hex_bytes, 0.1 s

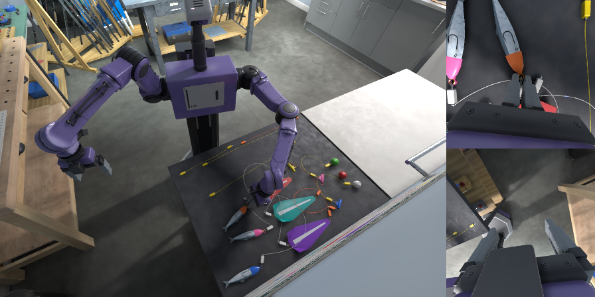R -462 661 368, 0 100 0, -97 0 -23, 94. L 130 917 356, -33 94 -9, -27 0 96, 11. Base. Camera 934, 0 81 59, 100 -1 0

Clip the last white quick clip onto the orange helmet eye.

8008008008008008000007FB7F68058037FB808B9E800800800
